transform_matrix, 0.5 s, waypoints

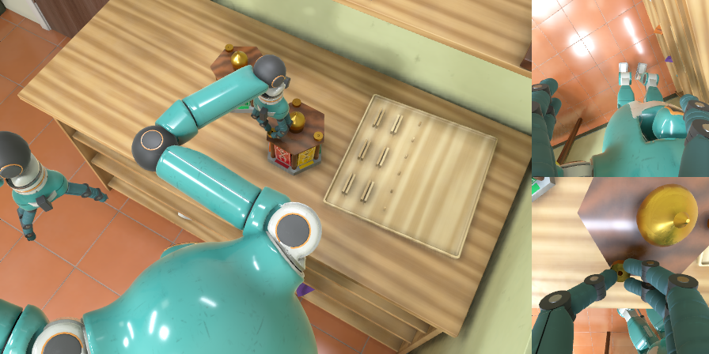R 396 -359 163, 0 0 -100, -82 -57 0, 6, tips 0 -12 144, 12 11 146, -12 11 145. L 300 146 376, 0 0 -100, 0 -100 0, 126, tips 0 75 145, 12 -74 147, -12 -74 147. Base. Camera -225 -51 1257, 41 -19 -89, -47 -88 -3
right matrix: 0.566 -0.824 0.003 0.396 -0.824 -0.566 -0.001 -0.359 0.002 -0.002 -1.000 0.163; gripper: 0.006; thumb: 0.000 -0.012 0.144; index: 0.012 0.011 0.146; middle: -0.012 0.011 0.145
left matrix: 1.000 0.000 0.002 0.300 0.000 -1.000 0.001 0.146 0.002 -0.001 -1.000 0.376; gripper: 0.126; thumb: 0.000 0.075 0.145; index: 0.012 -0.074 0.147; middle: -0.012 -0.074 0.147
base: 0.000 0.000 0.000

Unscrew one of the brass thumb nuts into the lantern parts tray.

right matrix: 0.566 -0.825 0.003 0.395 -0.825 -0.566 0.000 -0.359 0.002 -0.003 -1.000 0.158; gripper: 0.013; thumb: 0.000 -0.016 0.146; index: 0.012 0.015 0.147; middle: -0.012 0.015 0.147
left matrix: 1.000 0.000 0.002 0.301 0.000 -1.000 0.001 0.146 0.002 -0.001 -1.000 0.376
